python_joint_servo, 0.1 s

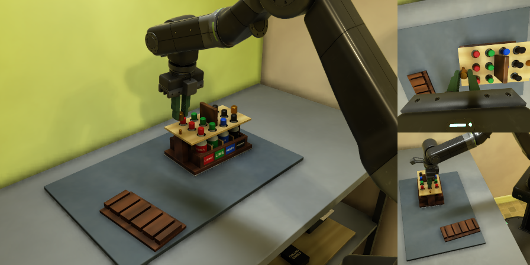R joints 40 51 55 -1 66 6, 530 -483 175, 9 -10 -99, -72 -70 0, 18. Torso joints 507. Base. Camera 396 431 621, 8 -87 -48, -100 -8 -2
arm.servo_j([0.695, 0.897, 0.954, -0.021, 1.154, 0.113])
arm.gripper.move(0.018)
torso.move(0.507)
base.move(0.000, 0.000, 0.000)

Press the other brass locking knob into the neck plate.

arm.servo_j([0.692, 0.905, 0.958, -0.019, 1.140, 0.116])
arm.gripper.move(0.000)
